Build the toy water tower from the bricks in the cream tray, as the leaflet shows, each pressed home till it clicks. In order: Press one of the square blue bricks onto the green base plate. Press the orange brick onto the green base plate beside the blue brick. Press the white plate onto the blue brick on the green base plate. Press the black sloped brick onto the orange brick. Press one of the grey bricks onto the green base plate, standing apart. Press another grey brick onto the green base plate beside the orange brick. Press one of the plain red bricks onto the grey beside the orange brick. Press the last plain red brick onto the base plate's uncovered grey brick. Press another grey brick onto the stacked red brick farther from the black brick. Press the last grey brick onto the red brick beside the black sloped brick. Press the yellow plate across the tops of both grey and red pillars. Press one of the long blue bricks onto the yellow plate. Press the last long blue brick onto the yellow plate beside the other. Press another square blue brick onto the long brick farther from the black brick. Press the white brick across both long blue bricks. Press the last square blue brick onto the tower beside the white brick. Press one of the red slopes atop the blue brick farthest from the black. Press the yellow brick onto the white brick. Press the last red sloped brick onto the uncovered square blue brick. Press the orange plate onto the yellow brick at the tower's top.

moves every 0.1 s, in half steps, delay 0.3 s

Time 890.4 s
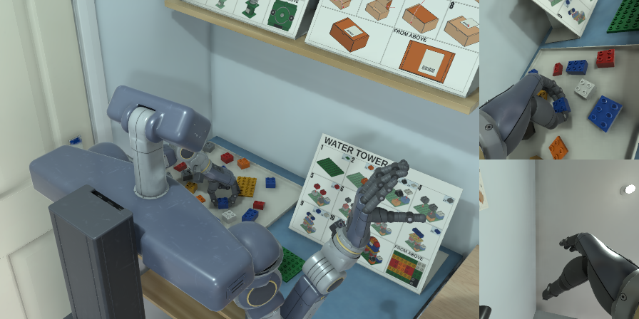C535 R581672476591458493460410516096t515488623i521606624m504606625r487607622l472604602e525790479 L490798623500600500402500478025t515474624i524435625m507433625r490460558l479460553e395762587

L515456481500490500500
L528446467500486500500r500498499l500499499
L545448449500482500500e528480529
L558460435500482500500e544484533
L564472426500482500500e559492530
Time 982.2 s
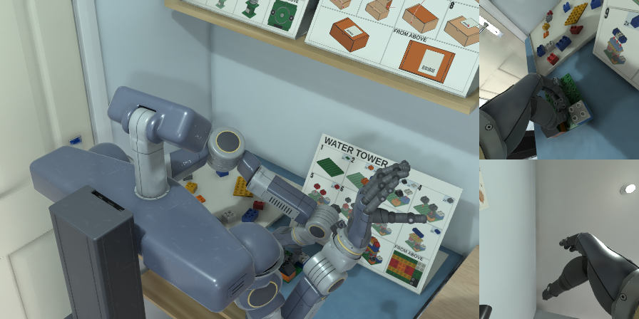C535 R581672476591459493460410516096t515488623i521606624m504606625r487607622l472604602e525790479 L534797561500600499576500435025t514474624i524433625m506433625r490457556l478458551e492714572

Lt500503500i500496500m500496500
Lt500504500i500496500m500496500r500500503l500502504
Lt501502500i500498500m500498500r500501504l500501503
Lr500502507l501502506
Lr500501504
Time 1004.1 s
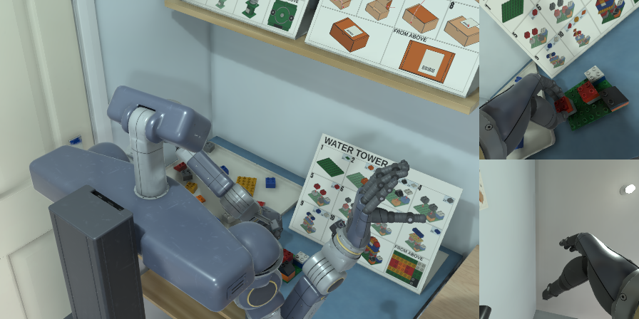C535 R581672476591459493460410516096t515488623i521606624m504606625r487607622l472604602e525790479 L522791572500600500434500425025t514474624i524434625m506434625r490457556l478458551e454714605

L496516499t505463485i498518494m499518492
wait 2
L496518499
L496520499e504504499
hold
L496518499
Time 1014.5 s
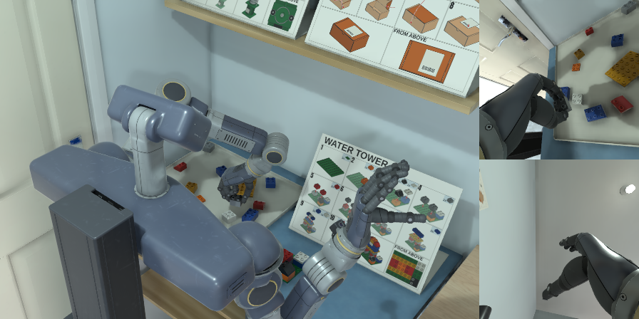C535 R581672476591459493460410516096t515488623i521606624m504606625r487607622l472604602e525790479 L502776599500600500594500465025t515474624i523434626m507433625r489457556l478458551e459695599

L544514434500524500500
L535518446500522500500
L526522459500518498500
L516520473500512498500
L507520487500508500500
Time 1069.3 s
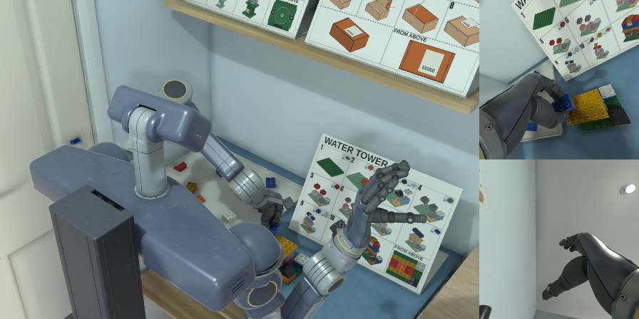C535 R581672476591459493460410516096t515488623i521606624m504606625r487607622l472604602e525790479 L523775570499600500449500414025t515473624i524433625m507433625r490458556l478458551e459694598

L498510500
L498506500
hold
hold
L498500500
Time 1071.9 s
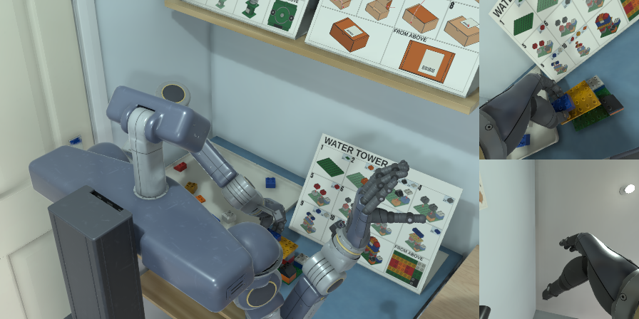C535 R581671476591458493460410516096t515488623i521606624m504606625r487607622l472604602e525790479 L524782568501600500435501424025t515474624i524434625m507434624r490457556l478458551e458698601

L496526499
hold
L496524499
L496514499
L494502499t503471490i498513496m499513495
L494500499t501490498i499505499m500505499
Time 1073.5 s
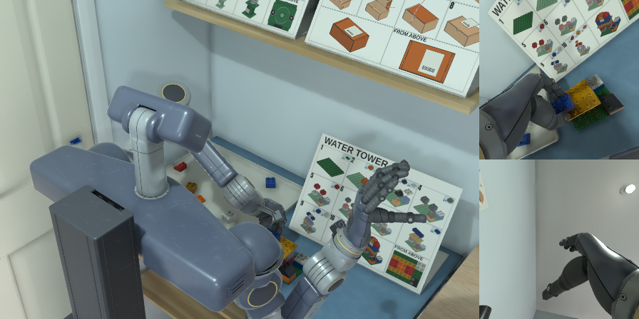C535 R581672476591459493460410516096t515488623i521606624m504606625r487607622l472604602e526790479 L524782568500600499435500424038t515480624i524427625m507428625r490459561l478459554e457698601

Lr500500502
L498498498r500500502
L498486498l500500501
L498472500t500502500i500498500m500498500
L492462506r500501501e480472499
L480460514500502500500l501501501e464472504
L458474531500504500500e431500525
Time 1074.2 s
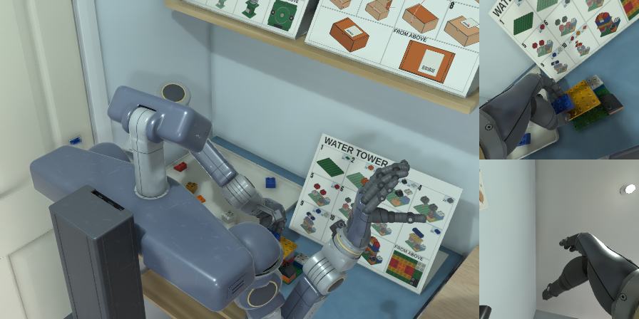C535 R581672476591459493460410516096t515488623i521606624m504606625r487607622l472604602e525790479 L524781568500600499435500424037t515479624i524427625m507428625r490459565l478460558e457697601

L433490552500504500500e400512533
L422504562500506500500e380524532
L420512562500506500500e371536524
L421518560500506500500e366550513
L423522558500506500500e370540495
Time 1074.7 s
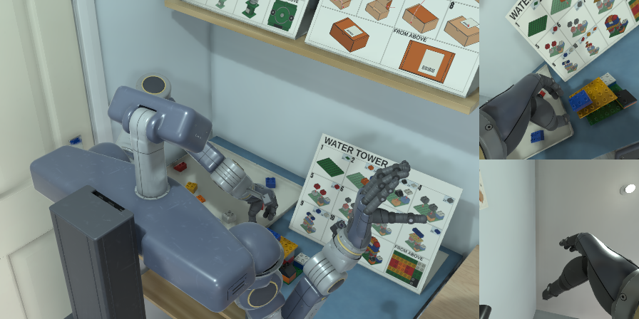C535 R581672476591459493460410516096t515488623i521606624m504606625r487607622l472604602e525790479 L515773575500600500433500426041t515481624i524425625m507426625r490460566l479461560e442694605

L425528559500506500500e380518479
L427534557500506500500e392508469
L436538549502506500500e413508470
L446540541502506500500e434510473
L463536528500506500500
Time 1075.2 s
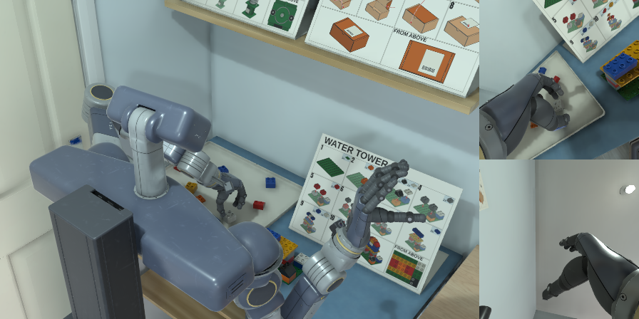C535 R581672476591458493460410516096t515488623i521606624m504606625r487607622l472604602e526790479 L494779593500600499429500430041t515481624i524425625m507426625r490460566l479461560e406703606

L480530516500506500500
L490520506
L496510501500502500500
L498504498
hold
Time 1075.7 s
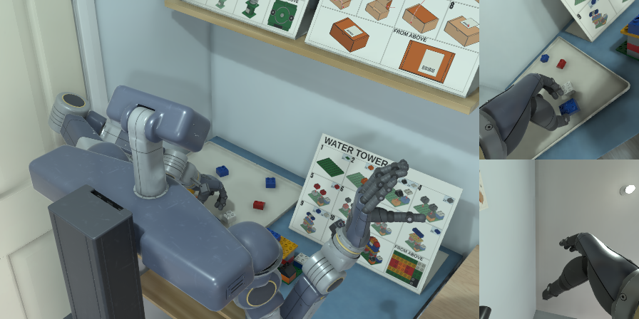C535 R581671476591458493460410516096t515488623i521606624m504606625r487607622l472604602e525790479 L481789603500600500424500434041t515481624i524425625m507426625r490460566l479461560e390706599

hold
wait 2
L500498498
L502498498
hold
hold
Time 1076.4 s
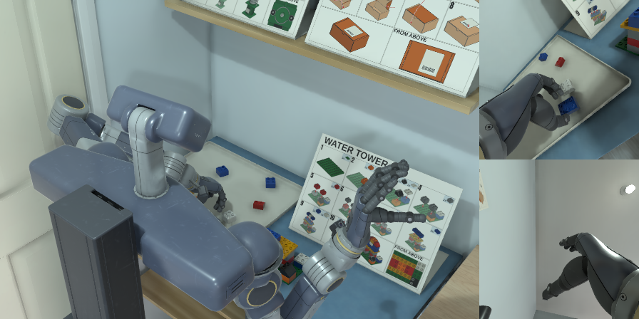C535 R581672476591458493460410516096t515488623i521606624m504606625r487607622l472604602e525790479 L481791603500600500424500435041t515481624i524425625m507426625r490460566l479461560e389707599

hold
Lt504498500i500496500m500499501
Lt529484498i501480499m500489502r500501505l500500501
Lt549462486i502458492m499466503r498491535l500500514
Lt546444469i502445479m498437487r493449554l492478540
Lt518437457i502455474m498439477r492405530l482436536
Lt490449462i501477482m498466482r493413499l478421508
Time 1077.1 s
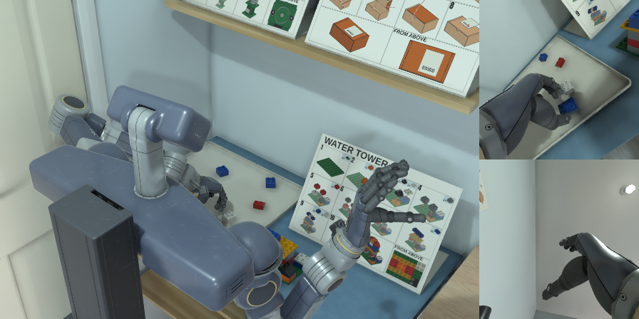C535 R581672476591458493460410516096t515488623i521606624m504606625r487607622l472604602e525790479 L481790603500600500424500435042t525477625i524418625m507422626r490460567l479461560e389707599

Lt486472479i500492492m499488491r500452482l488444488
Lt492492495i498501502m500499499r501487491l498482491
Lt499507506i493522518m499520512r502506504l501498498
Lt494522513i490555529m499568515r502543516l503521512
Lt483535512i492574522m501595482r505585496l510556508
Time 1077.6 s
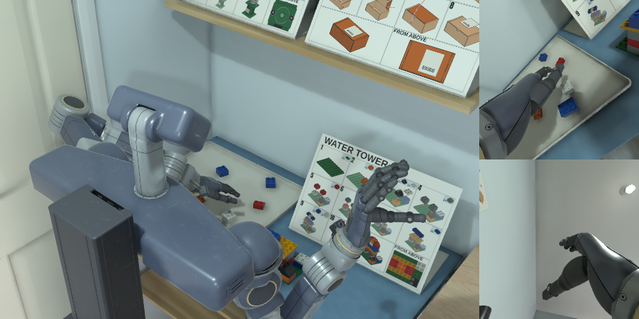C535 R581672476591458493460410516096t515488623i521606624m504606625r487607622l472604602e525790479 L481790603500600500424500435028t561399575i527359600m504353608r482365606l458385592e389707599

Lt471543501i498567506m503575454r506582460l517573479
Lt473536493m502533456r506548451l514553461
Lt481523495l509518465
Lt492509496i500502499m500501494l503502483
Lt493503496m500500497r500500494l501500493
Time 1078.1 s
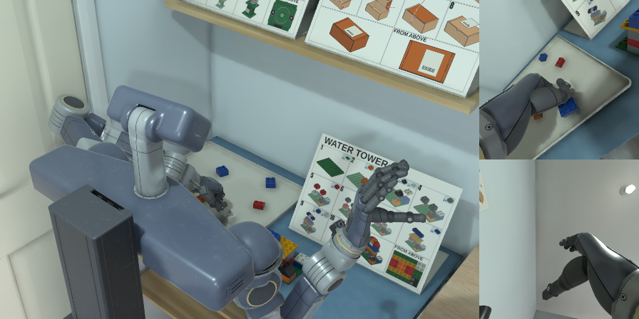C535 R581672476591458493460410516096t515488623i521606624m504606625r487607622l472604602e525790479 L481790603500600500424500435000t541432588i516434628m505450597r488448601l468443598e389707599

L498498498502496498500
L498496498503486497500t497500498
L497494495505474495500
L497492497508464494500t499499498i499498501e510548509
L495490497510456492500i499498501e523546516
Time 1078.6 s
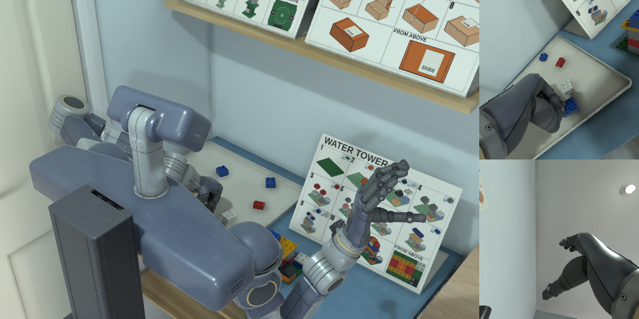C535 R581672476591458493460410516096t515488623i521606624m504606625r487607622l472604602e525790479 L481790603500600500425500434000t522456582i518453624m506456575r490460567l478462560e389708599

L492490498512452492500e535548518
L490492498513452495500
L488494497513452497500
L490498498513452497500
L492502498515452499500e578554518
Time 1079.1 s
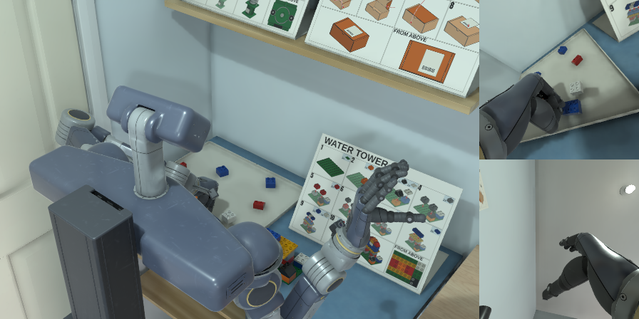C535 R581672476591458493460410516096t515488623i521606624m504606625r487607622l472604602e525790479 L480788603506599509453510412000t521456580i517452624m506456574r490460566l478462560e392720602

L494506499514450501500e585552513
L498506498514450501500e593532513
L499508494512454503500e624452522
L501506494513454505500e647390523
L502498498511460505500e622406503
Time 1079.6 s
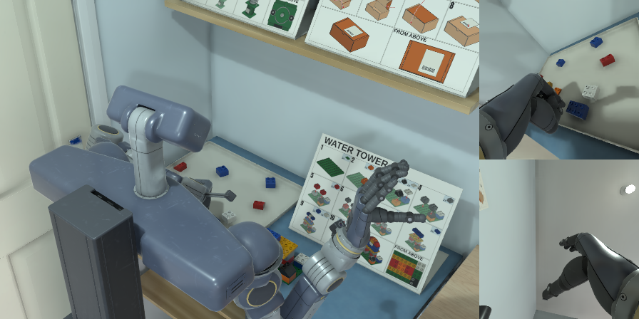C535 R581672476591459493460410516096t515488623i521606624m504606625r487607622l472604602e525790479 L477788604501597523497523403000t521456580i517453624m506456574r490460566l478462560e410735606

L502498498507472504500e575446495
L498500500503484503500e538474494
hold
L498498500
hold
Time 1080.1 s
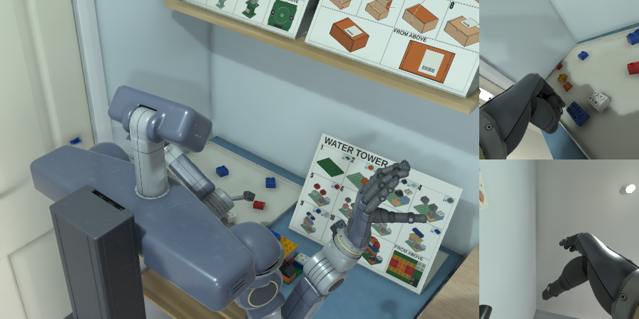C535 R581672476591459493460410516096t515488623i521606624m504606625r487607622l472604602e525790479 L477789603489594532532534412000t521456580i517453624m506456574r490460566l478462560e440719609

hold
hold
L504504501
L508510502
L510516500
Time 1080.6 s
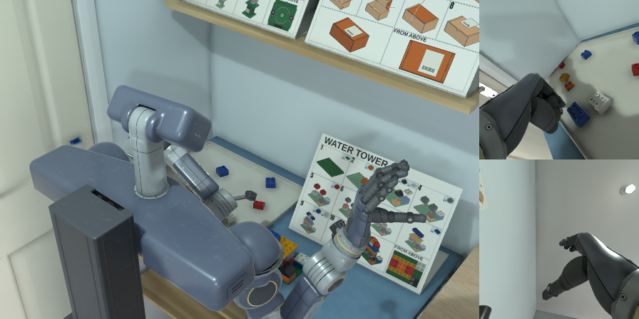C535 R581672476591459493460410516096t515488623i521606624m504606625r487607622l472604602e525790479 L477789604487594532534534413000t521456580i517453624m506456574r490460566l478462560e442718609

L510516502
L506516501500500498500
L502514498
L498512498
L498508500
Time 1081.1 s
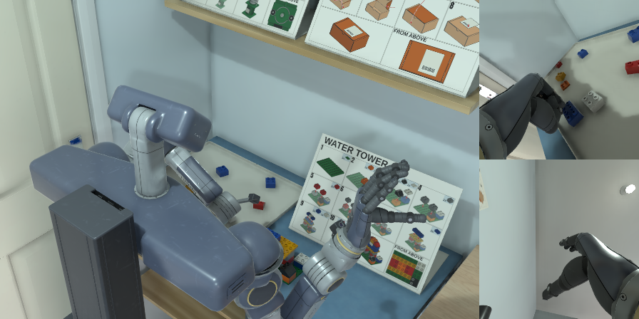C535 R581672476591459493460410516096t515488623i521606624m504606625r487607622l472604602e525790479 L480793604487594532534534413000t521456580i517453624m506456574r490460566l478462560e444720608

L491504504
L484500507
L479500510i500499500e483490504
L477500511e483486504
L481498510
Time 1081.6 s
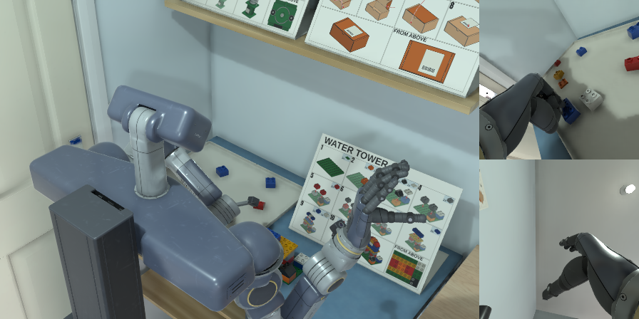C535 R581672476591459493460410516096t515488623i521606624m504606625r487607622l472604602e525790479 L479795605488594532535534413000t521456580i517453624m506456574r490460566l478462560e443722608

hold
L496496501
L500492498i500498501
L498486498
L498480500
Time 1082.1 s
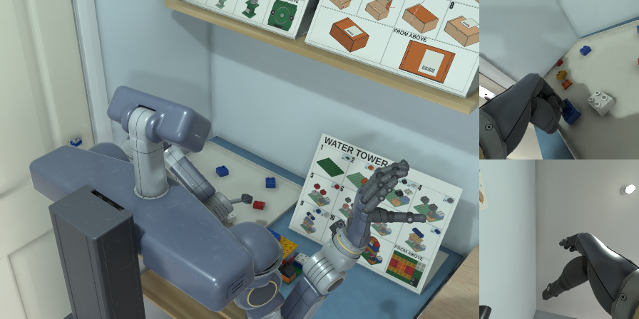C535 R581672476591458493460410516096t515488623i521606624m504606625r487607622l472604602e525790479 L475795607488594532535534413000t521456580i518454624m506456574r490460566l478462560e439719609

L498476500
L498476500
L498478500
L498480500
L498488498
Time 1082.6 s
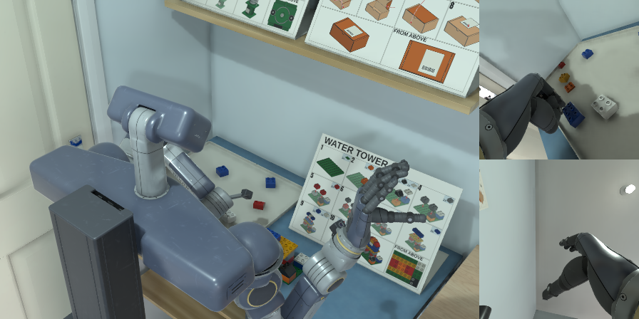C535 R581672476591458493460410516096t515488623i521606624m504606625r487607622l472604602e525790479 L475790607488594532535534413000t521456580i518452625m506456574r490460566l478462560e438717609

hold
hold
L495498497500498500500e509486498
Re496500499 L489498493500496500500e511484498
L487502493500494500500e511490496
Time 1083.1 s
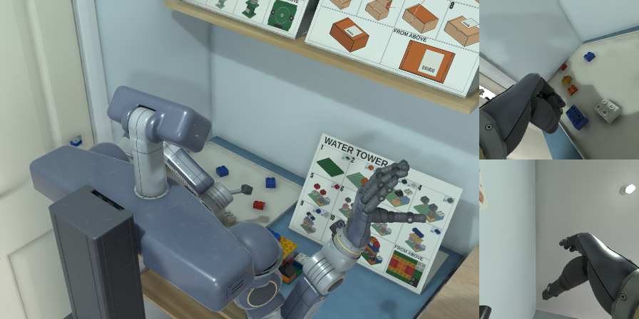C535 R581672476591459493460410516096t515488623i521606624m504606625r487607622l472604602e525790479 L475787607488594532535534413000t521456580i518452625m506456574r490460566l478462560e437715610

L489510495500492500500e509500498
L495510497500494500500e509506498
L498506498500496500500e509504498
Le504502499
L498500498500498500500
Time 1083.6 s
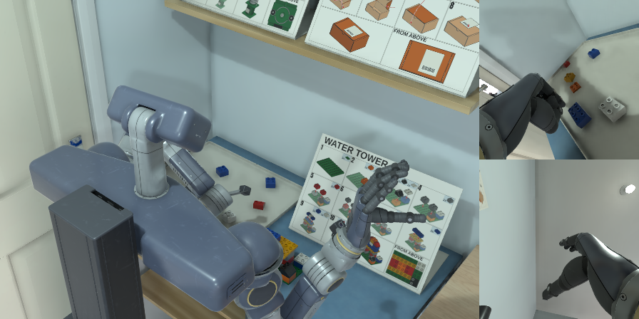C535 R581672476591458493460410516096t515488623i521606624m504606625r487607622l472604602e525790479 L472789606486594531539534414000t521456580i518452625m506456574r490460566l478462560e439713609

hold
hold
hold
L504504501
L507510504
L510514502
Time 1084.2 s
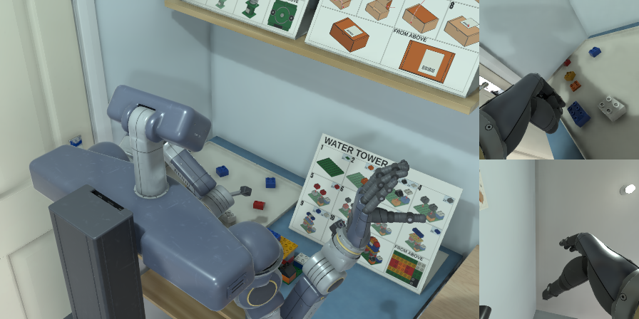C535 R581672476591458493460410516096t515488623i521606624m504606625r487607622l472604602e525790479 L472789606485594531541534415000t521456580i518452625m506456574r490460566l478462560e440714609

L510516502
L506516501
L502514498
L500512498
L498508500
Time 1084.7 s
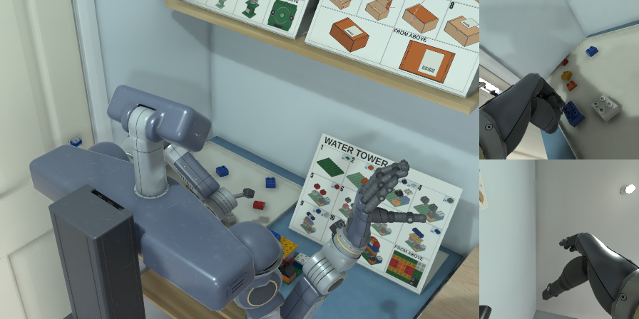C535 R581672476591459493460410516096t515488623i521606624m504606625r487607622l472604602e525790479 L475792607485594531541534415000t521456580i518452625m506456574r490460566l478462560e441716609

L501504506
L505500515
L508498520e500486500
L507498522i499500500
L505498515
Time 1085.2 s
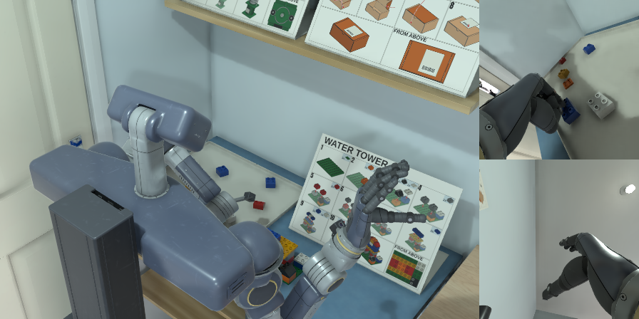C535 R581672476591459493460410516096t515488623i521606624m504606625r487607622l472604602e525790479 L475795608485594531541534415000t521456580i518452625m506456574r490460566l478462560e442718609

L502498509
L500496502
L498492498
L498486498
L500482500
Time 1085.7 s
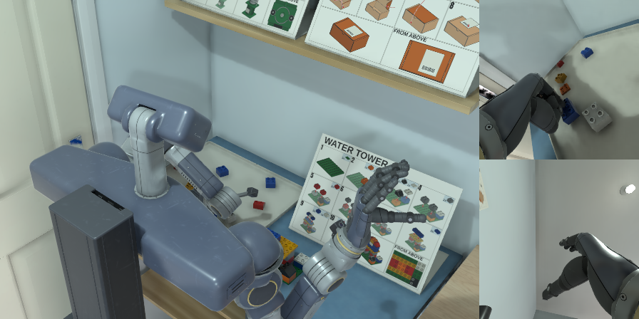C535 R581672476591459493460410516096t515488623i521606624m504606625r487607622l472604602e525790479 L477795613485594531541534415000t521456580i517452624m506456574r490460566l478462560e442716609

L500478500
L498476498
L498476498
L498480500
L498488500
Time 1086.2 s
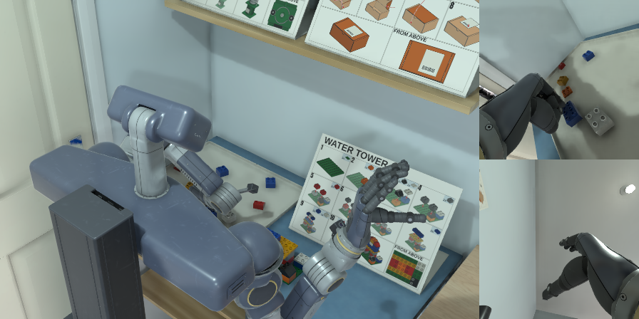C535 R581672476591458493460410516096t515488623i521606624m504606625r487607622l472604602e525790479 L477791613485594531540534415000t521456580i517452624m506456574r490460566l478462560e441713609

hold
hold
L498496491
L497494485e511496496
L498502481500498500500
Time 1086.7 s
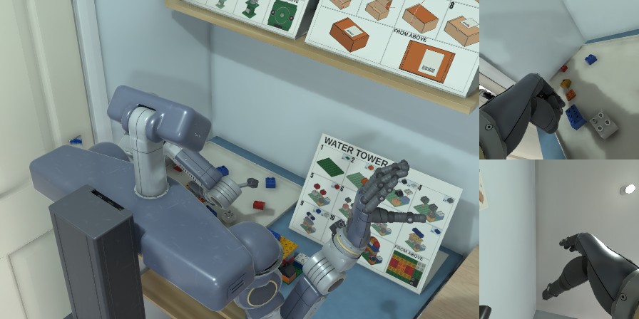C535 R581672476591459493460410516096t515488623i521606624m504606625r487607622l472604602e525790479 L477787613485594531541534415000t521456580i517452624m506456574r490460566l478462560e439711609

L498510483
L498512489
L499508496500498500500
hold
hold
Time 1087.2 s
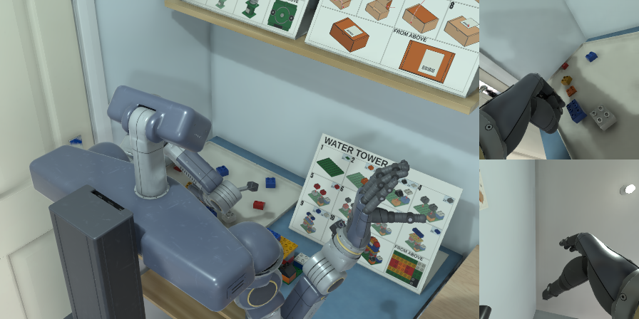C535 R581672476591459493460410516096t515488623i521606624m504606625r487607622l472604602e525790479 L477788609485594531541534416000t521456580i517452624m506456574r490460566l478462560e441712609

hold
L504504501
L508510502
L510516502
L512516503
L506516501
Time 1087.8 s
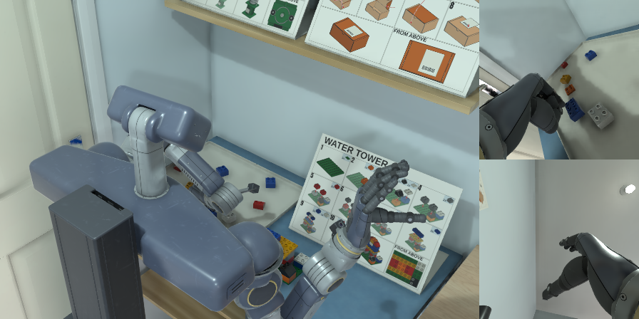C535 R581672476591458493460410516096t515488623i521606624m504606625r487607622l472604602e525790479 L478790609485594530542534416000t521456580i517452624m506456574r490460566l478462560e442713609

L500516498
L498512500
L500508500
L505504503
L513500507
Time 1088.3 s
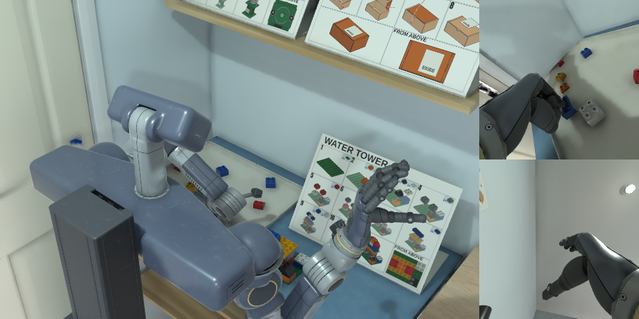C535 R581672476591459493460410516096t515488623i521606624m504606625r487607622l472604602e525790479 L480794610485594530542534416000t521456580i517452624m506456574r490460566l478462560e444717608

L519498508e515494495
L521500509
L515500507
L507498504
L502496500
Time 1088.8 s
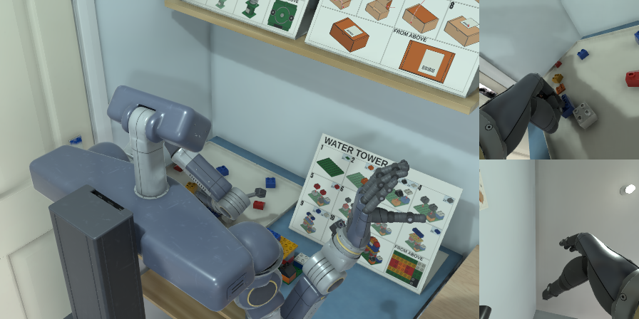C535 R581672476591459493460410516096t515488623i521606624m504606625r487607622l472604602e525790479 L483795612485594530542534416000t521456580i517452624m506456574r490460566l478462560e446717608

L498492500
L498486500
L500482500
L500480500
L498480498
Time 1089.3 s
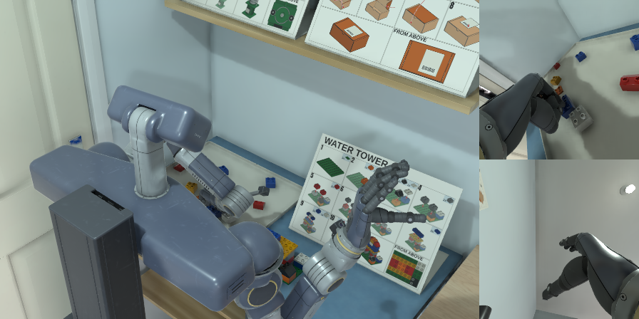C535 R581672476591459493460410516096t515488623i521606624m504606625r487607622l472604602e525790479 L485794613485594530542534416000t521456580i517452625m506456574r490460566l478462560e447717607

L498482498
L498484500
L498490500
hold
hold
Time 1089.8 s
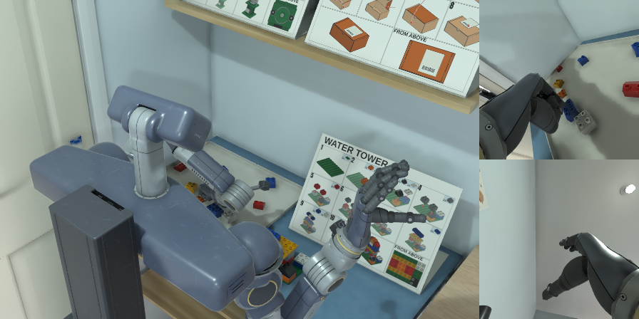C535 R581672476591458493460410516096t515488623i521606624m504606625r487607622l472604602e525790479 L485789613485594530542534416000t521456580i517452625m506456574r490460566l478462560e446714608

Li500499500
Lt500500508i499491502m500500504
Lt498509530i498473505m499497522
Lt496533543i503454503m499475542
Lt495551533i505455500m500452543l501499500
Lt497544513i506468496m501444526
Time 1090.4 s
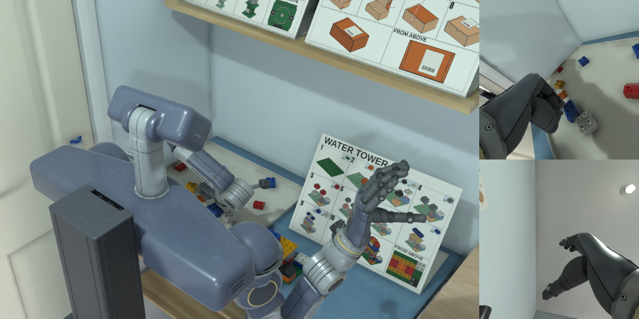C535 R581672476591459493460410516096t515488623i521606624m504606625r487607622l472604602e525790479 L485789613485594530542534416000t521456585i517449625m506457577r490460566l478462560e446713608

Lt498526499i505483496m501465507
Lt499510497m501482500
hold
hold
hold
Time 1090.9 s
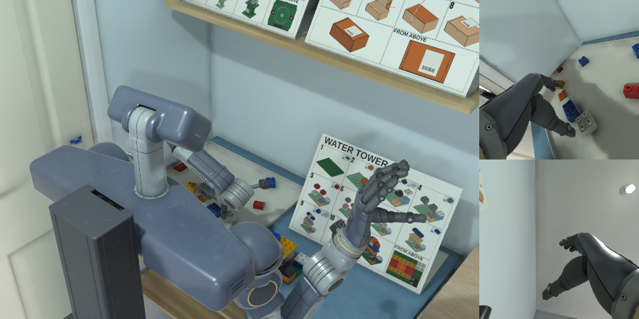C535 R581672476591459493460410516096t515488623i521606624m504606625r487607622l472604602e525790479 L485789613485594530542534416096t515509624i523395625m506399625r490460566l479461560e446713608

hold
hold
Le493514503
Le487530505
L498498500500502500500t500489502i500505501m500505500e485532505
L498498500500506500500t500482502i500512501m500512500e489508504
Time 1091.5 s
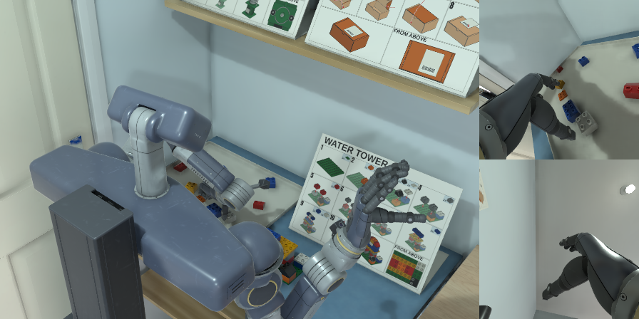C535 R581672476591459493460410516096t515488623i521606624m504606625r487607622l472604602e525790479 L485789613485594530542534416096t515512623i524394624m506394625r490460566l479461560e446713608

L498498500498512498500t500484501i500513501m500512500e487484503
L496496501495522497500t500488500i500511500m500512500
L496496501492530498500t500488500i500511500m500512500
L493498503492536498500t500488500i500511500m500512500e456468504
L493500503491538496500t500494500i500511500m500512500
